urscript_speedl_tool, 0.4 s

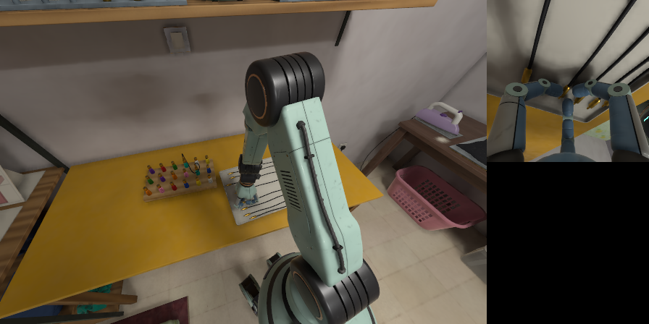R 2 701 357, -8 99 -11, 36 -8 -93, 17, tips 0 -17 132, 14 8 132, -14 8 132. Base. Head -34 49. Camera 713, 0 75 66, 100 0 0

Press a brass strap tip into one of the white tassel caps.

speedl(in_tool([0.001, 0.001, 0.015, 0.00, 0.00, 0.00]), a=5)
rq_move(226)
set_thumb([0.000, 0.000, 0.000])
set_index([0.007, 0.003, 0.005])
set_middle([-0.005, 0.006, 0.005])
set_base([0.000, 0.000, 0.000])
set_head([0.00, 0.00])
